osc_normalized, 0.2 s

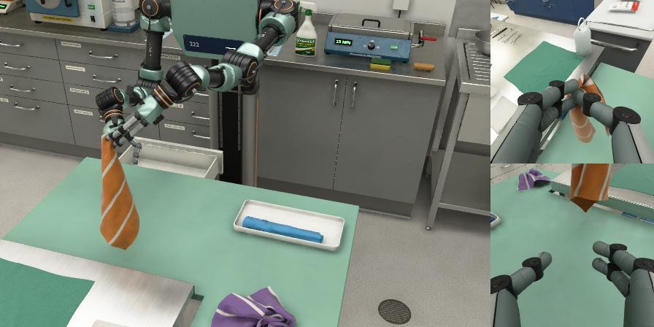R 605 -140 996, 69 50 -52, 58 -81 -1, 49, tips 0 -34 145, 12 33 146, -12 32 147. L 805 -37 1209, 53 -63 -56, -83 -51 -21, 0, tips 0 8 144, 12 0 146, -12 -1 145. Base. Camera 1808 591 1884, -81 -23 -55, -28 96 1

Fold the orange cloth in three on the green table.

[0.127, -0.017, 0.030, -0.021, 0.039, -0.118, 0.20, 0.000, 0.000, 0.000, 0.000, 0.000, 0.000, 0.000, 0.000, 0.000, 0.007, -0.044, 0.001, 0.003, 0.009, 0.074, 1.00, 0.000, 0.000, 0.000, 0.000, 0.000, 0.000, 0.000, 0.000, 0.000, 0.000, 0.000, 0.000]
